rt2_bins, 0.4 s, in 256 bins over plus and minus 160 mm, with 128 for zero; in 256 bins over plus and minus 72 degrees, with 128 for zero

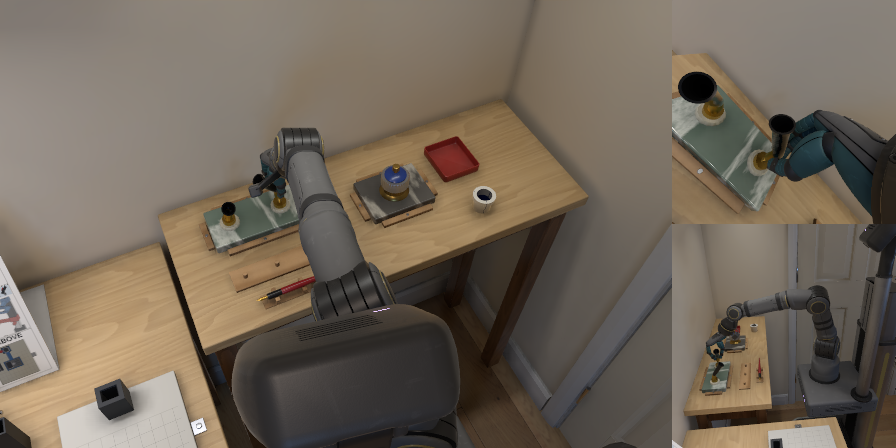R 538 32 73, -3 -1 -100, 100 3 -3, 8, tips 13 26 104, 20 48 105, 5 46 105. Base. Camera -182 220 941, 55 -23 -80, -41 -91 -2

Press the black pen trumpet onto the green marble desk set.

0 129 129 127 128 128 209 255 128 128 128 128 128 128 128 128 128 128 128 128
